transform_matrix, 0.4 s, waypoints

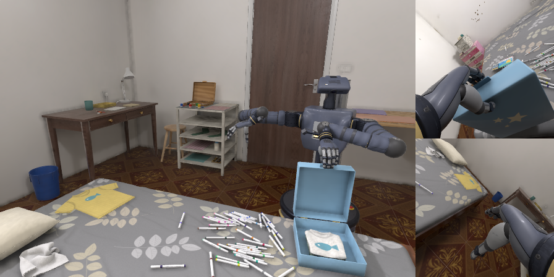R 480 -399 347, 12 -17 -98, 56 -80 21, 96, tips 15 -12 123, 21 106 124, 4 106 125, -13 107 122, -28 104 102. L 553 135 331, 32 16 -93, -84 -40 -36, 59, tips 15 -10 124, 21 -84 125, 4 -84 125, -13 -85 122, -27 -81 109. Base. Camera 1787 422 791, -75 -61 -28, -63 78 0
right matrix: 0.817 0.565 0.119 0.480 0.577 -0.798 -0.172 -0.399 -0.002 0.209 -0.978 0.347; gripper: 0.096; thumb: 0.015 -0.012 0.123; index: 0.021 0.106 0.124; middle: 0.004 0.106 0.125; ring: -0.013 0.107 0.122; little: -0.028 0.104 0.102
left matrix: 0.432 -0.843 0.321 0.553 -0.902 -0.404 0.155 0.135 -0.001 -0.357 -0.934 0.331; gripper: 0.059; thumb: 0.015 -0.010 0.124; index: 0.021 -0.084 0.125; middle: 0.004 -0.084 0.125; ring: -0.013 -0.085 0.122; little: -0.027 -0.081 0.109
base: 0.000 0.000 0.000

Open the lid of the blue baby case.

left matrix: 0.433 -0.836 0.336 0.546 -0.901 -0.401 0.165 0.131 -0.003 -0.374 -0.927 0.330; gripper: 0.063; thumb: 0.015 -0.008 0.124; index: 0.021 -0.087 0.125; middle: 0.004 -0.086 0.125; ring: -0.013 -0.087 0.122; little: -0.027 -0.084 0.109
